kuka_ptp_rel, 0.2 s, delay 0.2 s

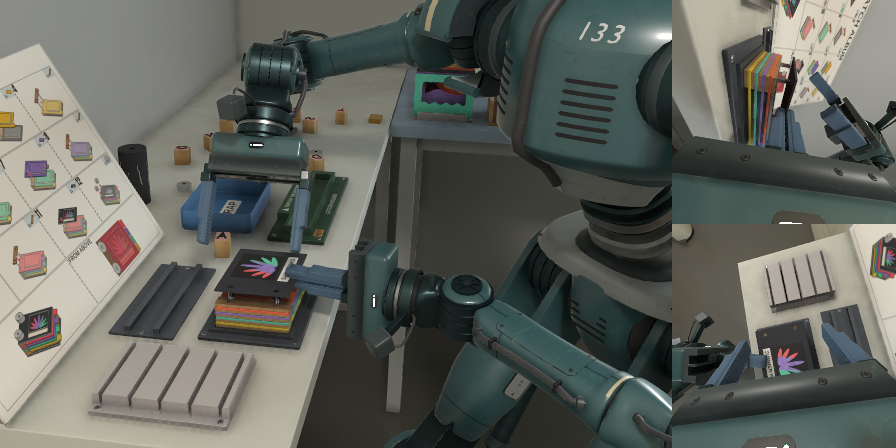R joints 55 58 -57 127 -109 69 11, 431 -140 115, 35 44 -82, 79 -62 1, 100. L joints 26 23 -79 112 128 31 -12, 378 -122 59, 65 -76 -1, -2 -3 100, 1. Torso joints 343. Base. Camera 753 637 517, -45 -79 -42, -87 48 2

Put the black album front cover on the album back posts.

L: PTP_REL {A1 2.07, A2 0.22, A3 -1.35, A4 0.85, A5 5.19, A6 2.00, A7 -2.50}
L: GRIP(0.0)
